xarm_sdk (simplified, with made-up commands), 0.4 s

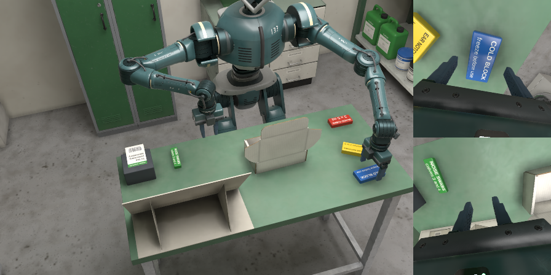R 333 -279 983, 0 0 -100, -1 100 0, 40. L 605 284 866, 0 -1 -100, 100 5 0, 93. Base. Camera 1485 -531 2122, -70 14 -70, 26 96 -6
right.set_servo_cartesian([333.0, -279.4, 982.9, 179.8, 0.3, -179.6])
right.set_gripper_position(307)
left.set_servo_cartesian([605.5, 283.5, 866.5, -179.8, 0.5, 92.6])
left.set_gripper_position(721)
base.move(0.0, 0.0, 0.0)

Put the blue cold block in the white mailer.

left.set_servo_cartesian([604.7, 283.0, 840.4, -179.9, 0.5, 92.7])
left.set_gripper_position(675)
base.move(-0.1, 0.0, 0.0)
